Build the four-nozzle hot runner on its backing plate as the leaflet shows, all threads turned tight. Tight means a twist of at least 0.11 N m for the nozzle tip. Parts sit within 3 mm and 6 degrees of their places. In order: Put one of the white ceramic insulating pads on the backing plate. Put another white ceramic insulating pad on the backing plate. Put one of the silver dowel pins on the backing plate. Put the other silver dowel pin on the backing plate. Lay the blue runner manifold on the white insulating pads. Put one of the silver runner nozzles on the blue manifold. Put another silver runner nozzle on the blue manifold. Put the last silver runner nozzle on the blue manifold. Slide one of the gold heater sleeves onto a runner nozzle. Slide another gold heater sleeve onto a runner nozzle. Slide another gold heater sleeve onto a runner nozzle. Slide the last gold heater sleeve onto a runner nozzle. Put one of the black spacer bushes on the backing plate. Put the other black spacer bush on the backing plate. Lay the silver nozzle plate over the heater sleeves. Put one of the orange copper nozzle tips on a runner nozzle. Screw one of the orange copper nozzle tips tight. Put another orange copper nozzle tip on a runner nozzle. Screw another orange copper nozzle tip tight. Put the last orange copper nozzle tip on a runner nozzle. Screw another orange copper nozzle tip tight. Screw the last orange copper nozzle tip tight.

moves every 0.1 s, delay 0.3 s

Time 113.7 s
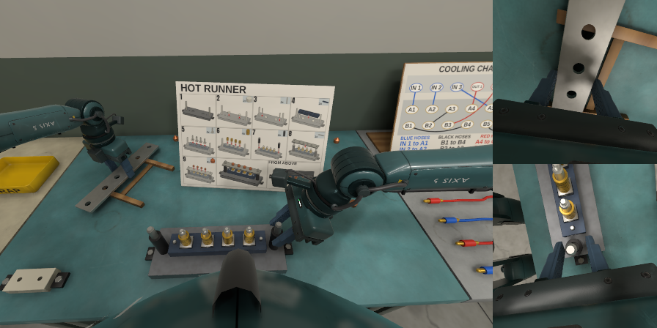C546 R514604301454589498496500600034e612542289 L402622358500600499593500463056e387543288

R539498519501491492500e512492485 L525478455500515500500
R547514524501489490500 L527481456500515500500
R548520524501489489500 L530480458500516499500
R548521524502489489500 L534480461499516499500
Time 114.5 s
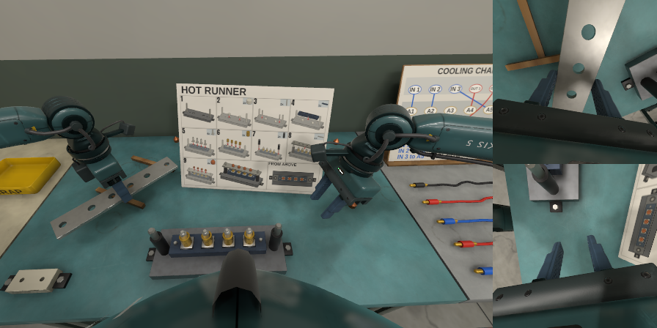C546 R545604317477597492471501596039e620539280 L424605325500600499568500427056e374534271

R547520525505488490500 L548480481500516500500e518487523
R541521521504490491500e500501500 L549480481500515500500e523485526
R530520516504492493500 L549480481500515500500e528485528
R517513510504494495500 L548480481500516499500e530485527
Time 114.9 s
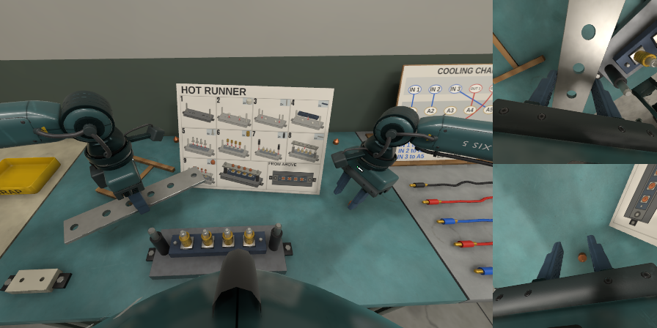C546 R566613328492600495454500589039e621541278 L444597315500600500549500413056e379530279

R507506503 L548481481500516499500e534486527
R501501501 L548485481500515500500e537487527
L548491481500515500500e542491527
L540503484500514499500e537500522
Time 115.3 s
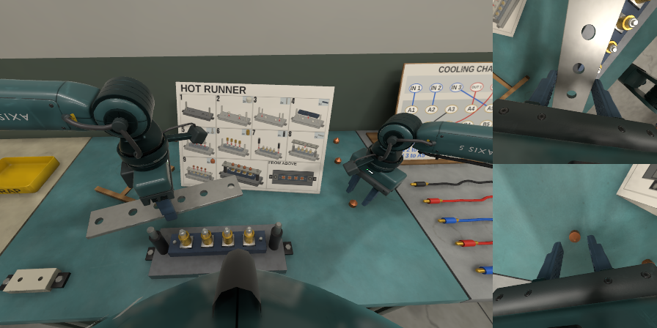C546 R575618333500600499447501585039e621540278 L462590308500600500530500405056e389525288

L526516490500511499500e525506515
L512517495499507500500
L503508499500503500500
hold
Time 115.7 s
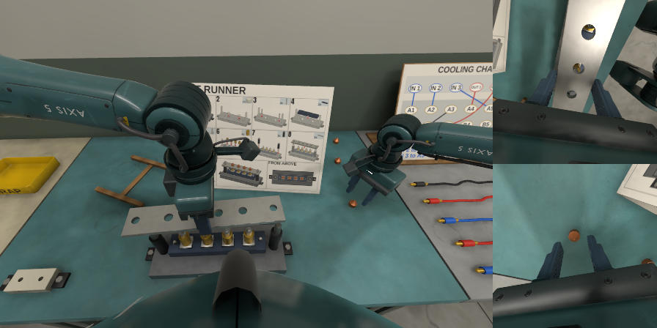C546 R575618333500600499447500585039e620540278 L481591300500600500507500400056e408523301

L500497500
hold
R500506499 L500499500
R500516499 L500502500
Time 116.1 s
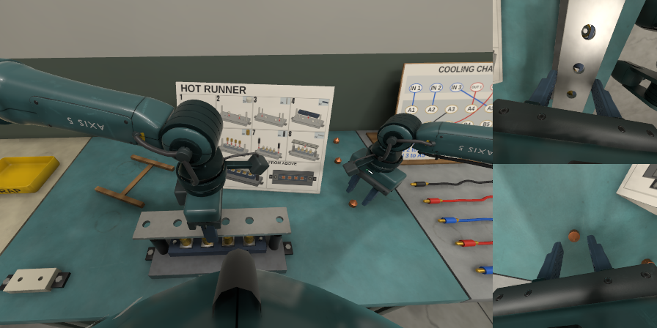C546 R575618333500600499447500585039e621540278 L482594300500600500504500400056e409524302

R500521500 L500504499
R500519500 L500505499499500500500
R500512499500500500460 L500508500
L500511500
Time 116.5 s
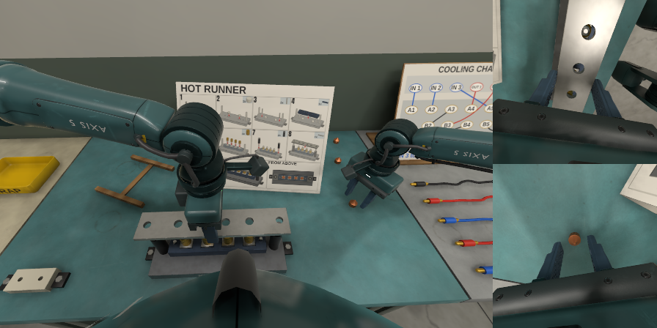C546 R575624333500600499447500585039e620542279 L482595300500600500504500400056e409525302

L500513500
L500513500
L500509500
hold
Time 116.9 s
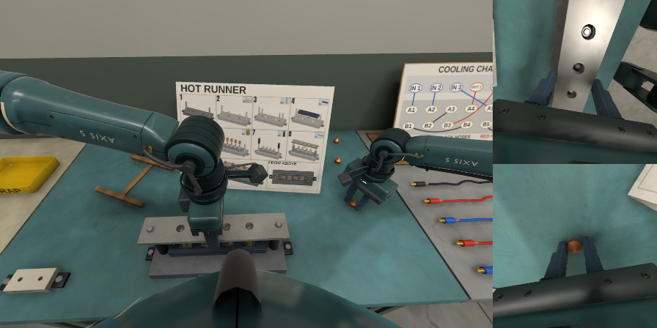C546 R575627333500600499447501585020e619543280 L482601300500600499504499400056e410528303

hold
hold
L500500500500500500510
L500500500500500500509
hold
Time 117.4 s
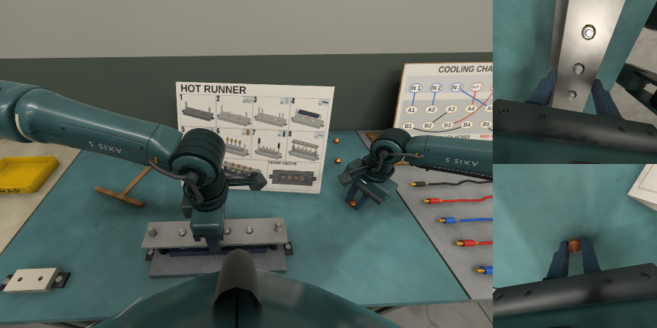C546 R575627333500600499447501585020e619543280 L482604300500600499504499400056e410530303

hold
R498492499 L499492500
R495477498500499500500 L499476501500499499500
R485466494500497500500 L493469509500494497474
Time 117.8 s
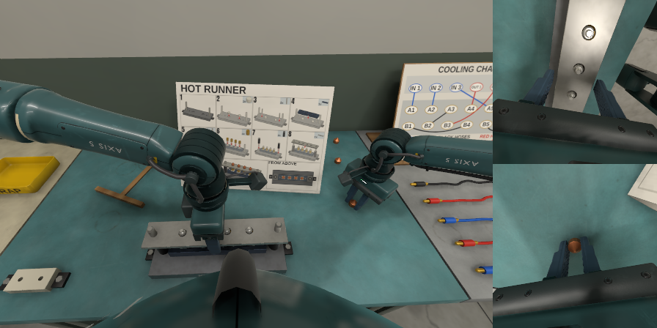C546 R575627333500600499447500585020e619543280 L483604300500600499504499400065e410530303

R472465488500496500500 L482475523501489493500
R461469484500496500500 L473488535501485491500e460499476
R455474482500496500500 L468500540502484490500
R454479480499496500500e483489521 L468507542503484491500
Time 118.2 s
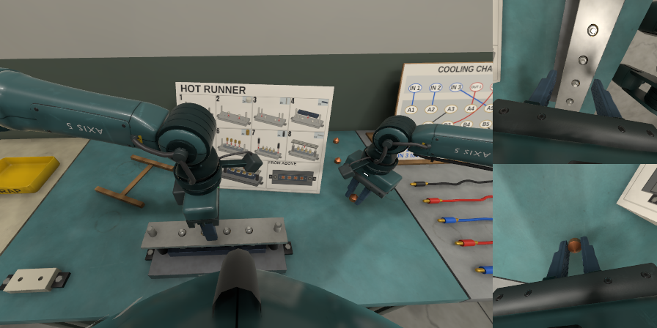C546 R568615330500600500444500583020e619540280 L479594305505600500513500401048e402526299

R454481480499496500500 L468511542503484491500
R454481480500496500500 L468512542504484491500
R453481479500496501500 L467512542504484491500
R453481479500496501500 L467511543505484492500
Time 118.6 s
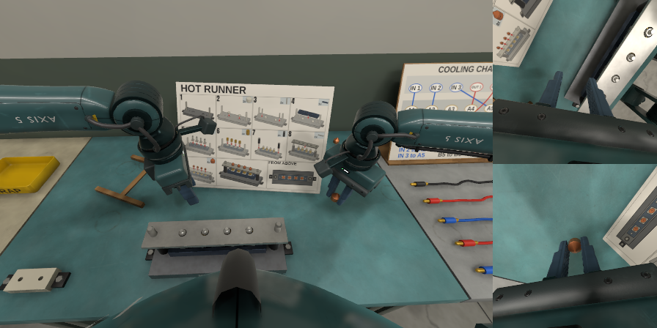C546 R549605322501600499439501579020e613535288 L465596322519598506536499407039e387531288

R453482480500495500500e466487526 L467511543506484492500
R453482480499495500500 L468511544506484492500
R453481480499496500500 L469510545507483493500
R453485479500496501500 L472510546507483493500e500507500
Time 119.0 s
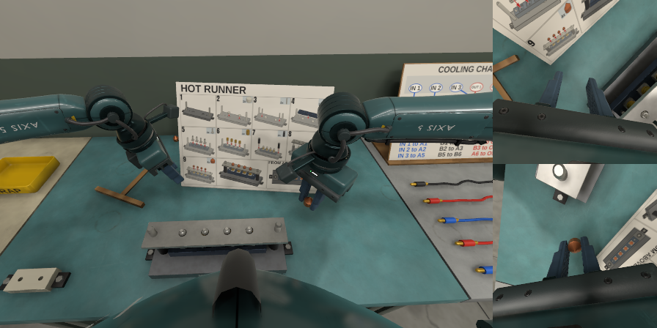C546 R531597314501600500435501576020e605533296 L453600339527595517555499417039e381536283

R453492479500496501500 L476511548507484493500e505508506
R460503483500496500500 L481511552508484494500e511509513
R474517490500497500500 L486510554509484495500
R488520495500498501500 L491509555509484495500
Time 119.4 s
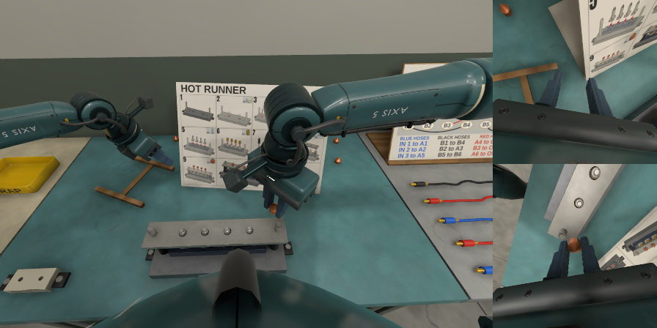C546 R510591305501600500430501571020e587528306 L439605359531589533574499433039e379540280

R497511498 L495510555509484495500
L497509556509484496500
L497510555509484497500
R500500500 L498512548509485497500
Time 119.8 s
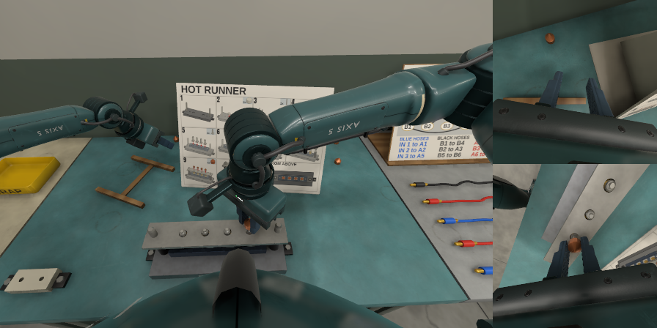C546 R500597301501600500427501568020e573530311 L433611385527581553589499455039e389547290

L499513536508488498500
L500510522505492499500
L502504510
hold
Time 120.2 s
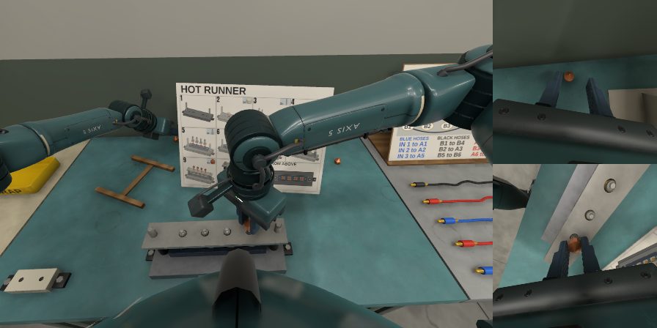C546 R500597301501600500427501568020e573530311 L431616403519573565596500473039e400553297

L502500500
hold
hold
hold
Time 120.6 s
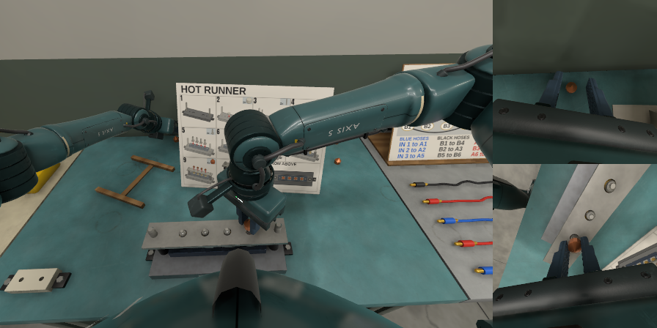C546 R500597301501600500427501568020e573530311 L431618407516571568598500478039e406556300

L501501500
hold
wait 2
R500503500
R500506500
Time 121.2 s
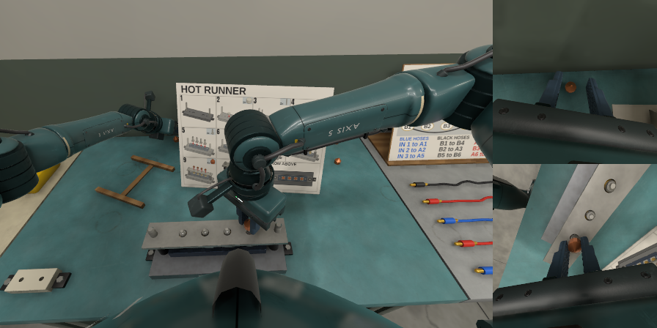C546 R500597301501600500427501568020e573530311 L431618407516571568597500478039e406556300

R500508500
R500508500
R500505500
hold
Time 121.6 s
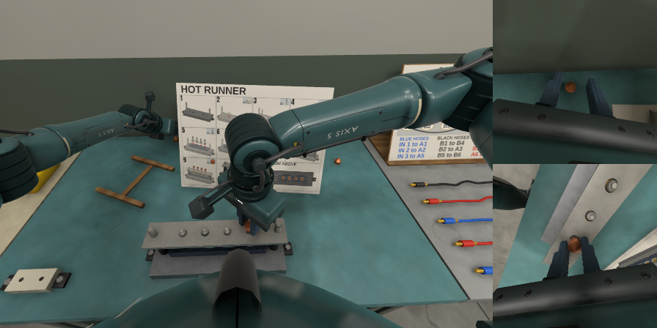C546 R501599301501600500427501568020e573532311 L431618407516571568597500478039e406556300

hold
R500501500499520500500
R500501500499541500500
R500501500500550500500e500498500
R500501500500551500500
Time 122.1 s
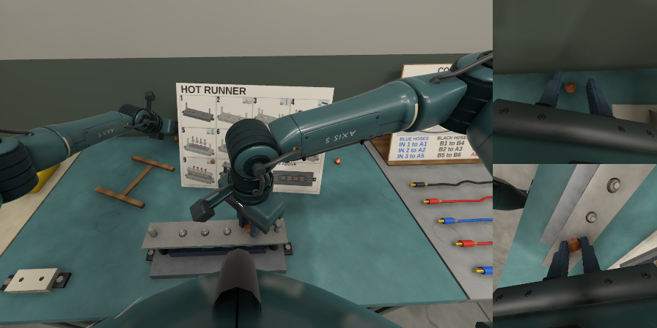C546 R501600301501600500430501571020e573532312 L431618407516571568597500478039e406556300

R500501500500550500500
R500501500500550500500e500498500
R500501500500550500500
R500501499500550500500
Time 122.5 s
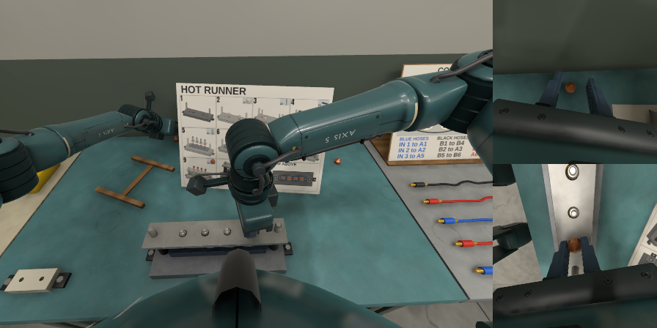C546 R501601301501600500495500600020e573532312 L431618407516571568597500478039e406556300

R500501500500550500500e499496499
R500501500499550500500 Le500498502
R500501500499551500500
R500501499500551500500
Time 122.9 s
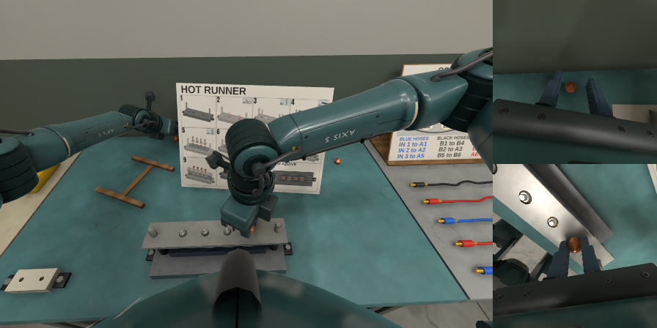C546 R501600301501600500564499576020e573530311 L431618407516571568597500478039e406556300

R500501499500550500500
R500501500500550500500
R500501500500550500500
R500501500500550500500
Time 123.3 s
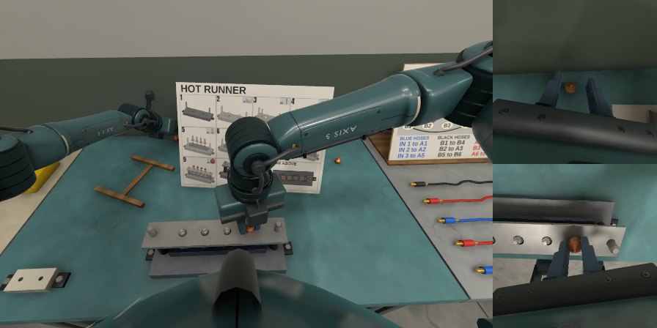C546 R500600301501600500599499511020e572529311 L431618407516571568597500478039e406555300

R500501500500550500500e500497500
R500501500500547500500
R500501500500529500500
hold
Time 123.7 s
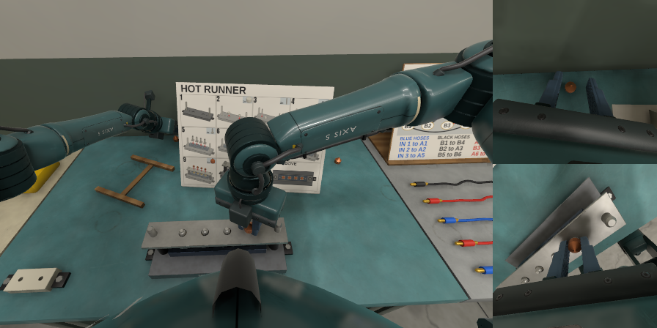C546 R501600301501600500585499448020e572529311 L431618407516571568597500478039e406555300

hold
R500501500500500500500
hold
R500501500500500500510
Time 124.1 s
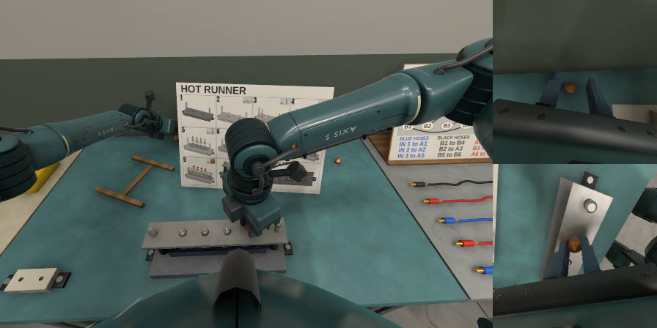C546 R501600301501600500554499416020e572528311 L431618407516571568597500478039e406555300

hold
hold
hold
R500500500500496500500
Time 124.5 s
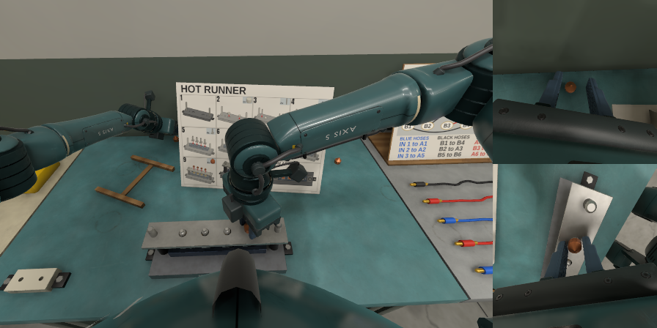C546 R501600301501600500554499416030e572529311 L431618407516571568597500478039e406555300

R500500500500478500500
R500500500500458500500
R500500500500449500500
R500500500500448500500e501499500
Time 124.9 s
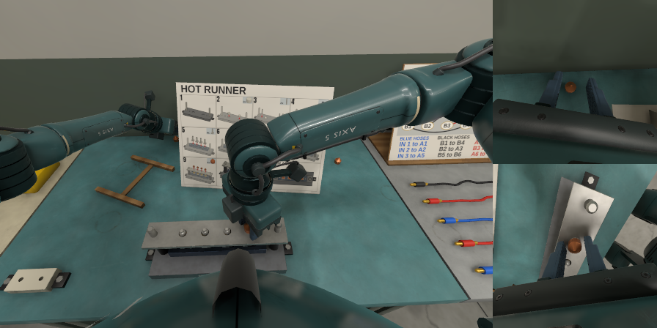C546 R501601301501600500565499424030e572529311 L431618407516571568597500478039e406555300

R500499500500448500500
R500499500500448500500
R500500500500448500500
R500500500500448501500
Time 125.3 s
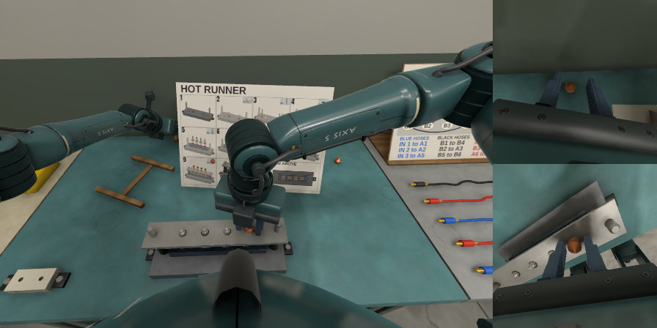C546 R501600301501600500600499491030e572529311 L431618407516571568597500478039e406555300

R500500500500448501500
R500500500500447500500
R500500500500448500500
R500500500500448500500
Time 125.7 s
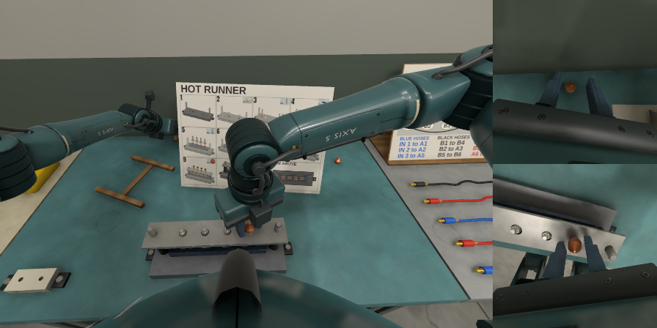C546 R501600301501600499577500564030e573531311 L431618407516571568597500478039e406555300

R500500500500448500500e500498500
R500500500500448500500
R500500500500448500500
R500500500500447500500
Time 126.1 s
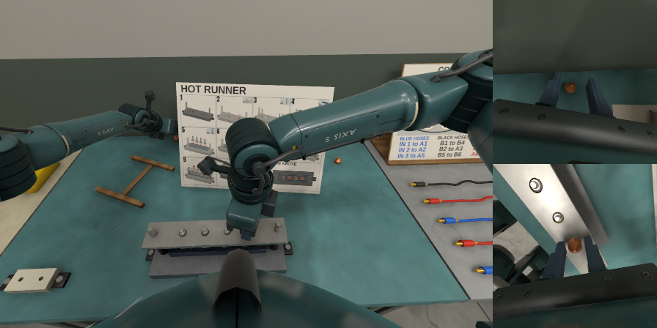C546 R500600301501600499509501600030e573531311 L431618407516571568597500478039e406555300

R501500500500447500500
R500500500500448500500
R500499500500448500500
R500499500500448500500
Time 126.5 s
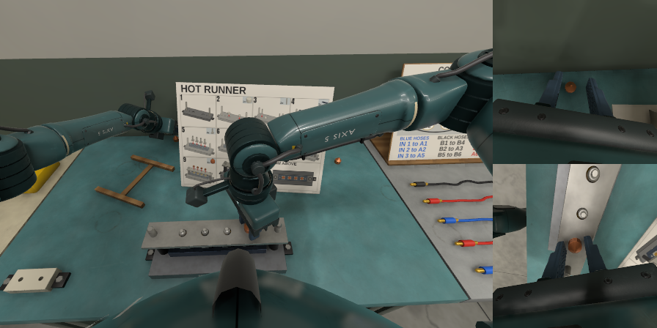C546 R501600301502600499436502577030e573532312 L431618407516571568597500478039e406555300

R500500500500447500500
R500500500500448500500e500498500
R500500500500448500500
R500500500500448500500
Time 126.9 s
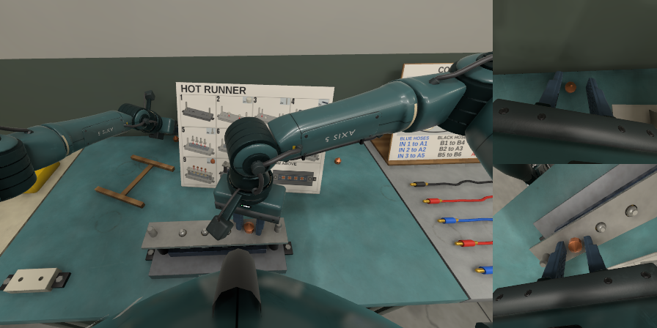C546 R501600301502600500400502509030e573533312 L431618407516571568597500478039e406555300

R500500500500447500500
R500500501500448500500
R500500500500448500500
R500500500500451500500
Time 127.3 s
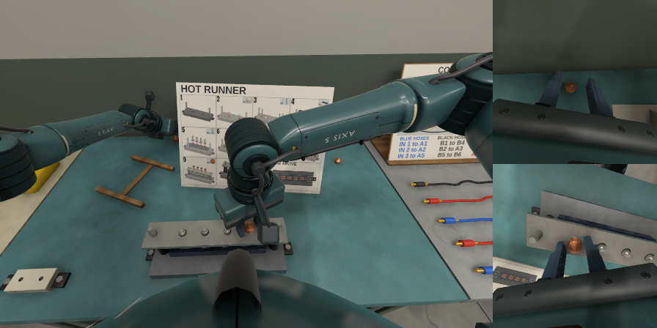C546 R501600301501600500417501444030e573533312 L431618407516571568597500478039e406555300

R500500500500469500500
hold
hold
R500500500500500500470
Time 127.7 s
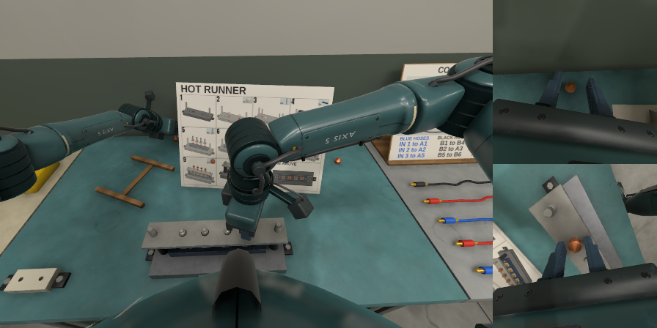C546 R501600301501600500478500402030e573534312 L431618407516571568597500478039e406555300

hold
hold
hold
R500500500500504500500
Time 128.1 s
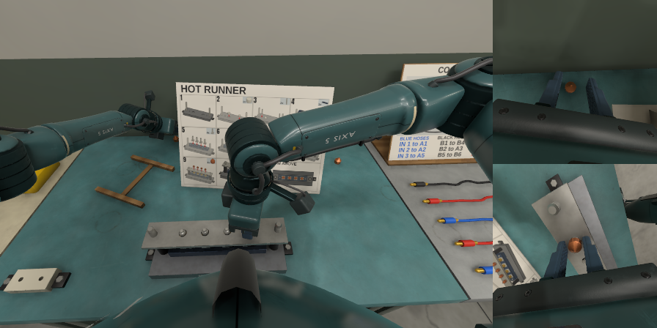C546 R501600301501600500480500402020e573534312 L431618407516571568597500478039e406555300

R500500500500522500500e501497500
R500500500500542500500
R500500500500550500500
R500500500500552500500
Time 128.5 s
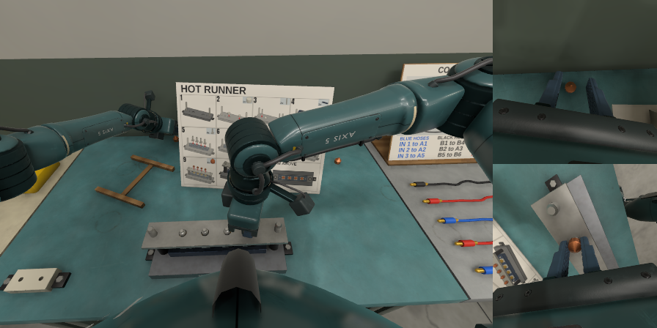C546 R501600301501600500466500406019e573533312 L431618407516571568597500478039e406555300

R500500500500552500500e501498500
R500500500500553500500
R500500500500552500500
R500500500500552500500e501498500
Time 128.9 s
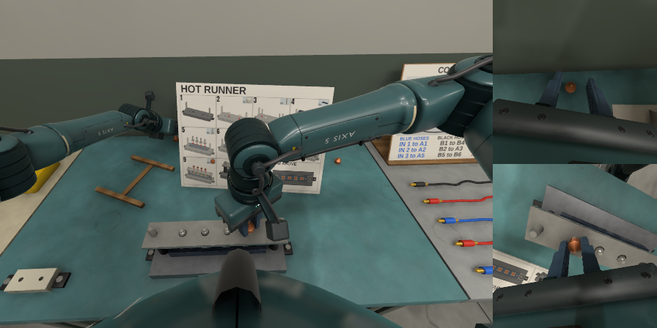C546 R501600301501600500410501456019e573533312 L431618407516571568597500478039e406555300

R501500500500553500500
R501500500500553500500
R500500500500552500500e501497500
R500500500500552500500
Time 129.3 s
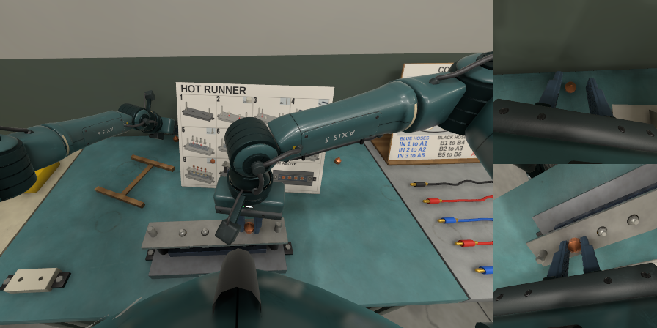C546 R501600301501600500405501533019e573532312 L431618407516571568597500478039e406555300

R500500500500553500500
R500500500500553500500e500498500
R500500500500552500500
R500500500500552500500
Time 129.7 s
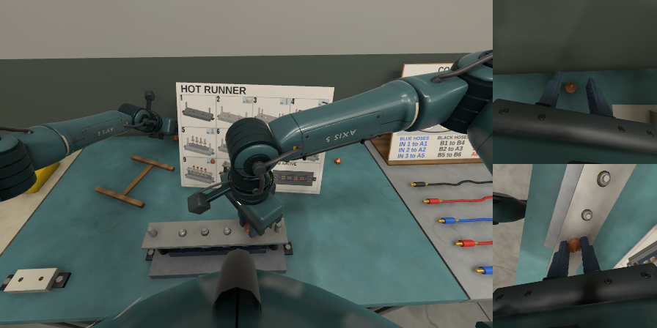C546 R501600301501600500456501590019e573532312 L431618407516571568597500478039e406555300

R501500500500553500500e499495499
R501500500500553500500
R500500500500552500500
R500501500500552500500 L500499501
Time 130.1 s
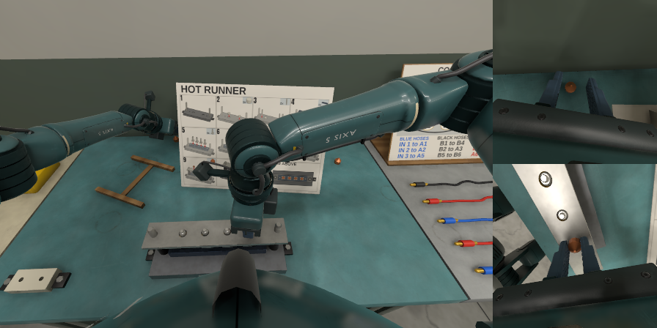C546 R501600301501600500533500595019e573531311 L431618407516571568597500478039e406555300

R500501500499552500500
R500501500499553500500e499496500
R500501500500553500500
R500501500500553499500
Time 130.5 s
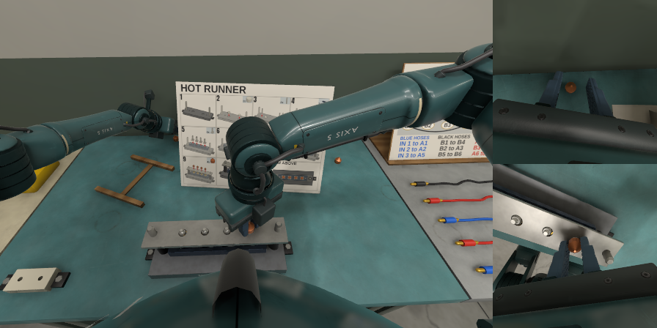C546 R501600301501600500590500544019e573530311 L431617408516571568597500478039e406554301

R500500500500552500500
R500500500500552500500
R500500500500552500500e499497500
R500501500500549500500
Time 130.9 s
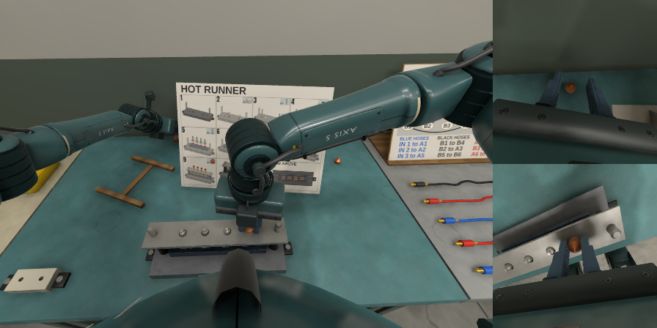C546 R501600301501600500594499467019e573529311 L431618407516571568597500478039e406555301

R500500500500531500500
hold
R500500500500502500500
hold
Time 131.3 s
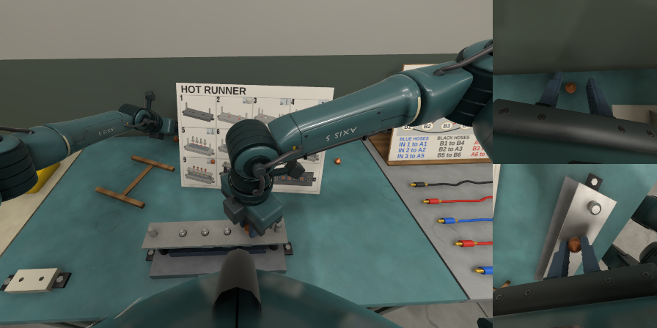C546 R501601301501600500555500417019e572529311 L431618407516571568597500478039e406555301

hold
R500500500500500500510
hold
hold
hold
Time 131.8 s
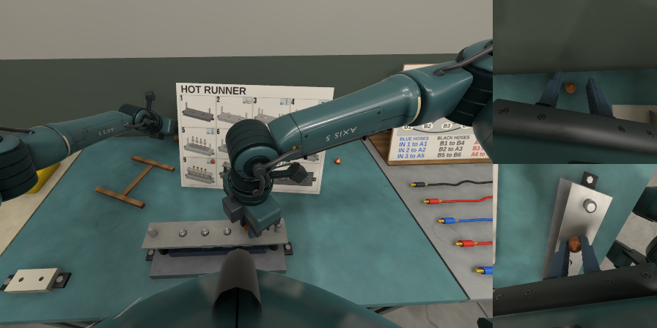C546 R501601301501600500554500416019e572529311 L431618407516571568597500478039e406555301

R500500500500496500500
R500500500500478500500
R500500500500459500500
R500500500500450500500
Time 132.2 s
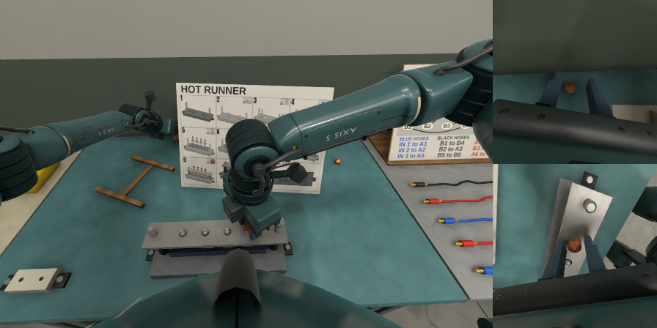C546 R501601301501600500554500416029e572529311 L431618407516571568597500478039e406555301

R500500500500448500500
R500500500500447500500e501500500
R500500500500447500500
R500500500500448500500
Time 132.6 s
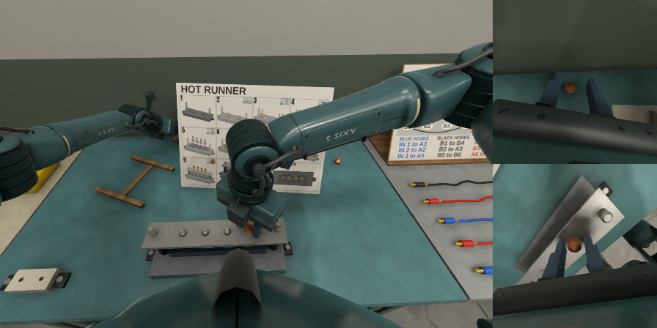C546 R501601301501600500592499462029e573530311 L431618407516571568597500478039e406555301

R500500500500448500500
R500500500500448500500
R500500500500448500500
R500500500500448500500
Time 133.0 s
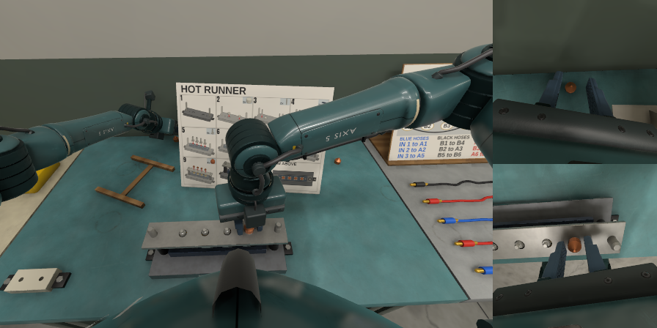C546 R501601301501600499592499538029e573531311 L431618407516571568597500478039e406555301

R500500500500447500500e501499500
R500500500500447500500
R500500500500448500500
R500500500500448500500
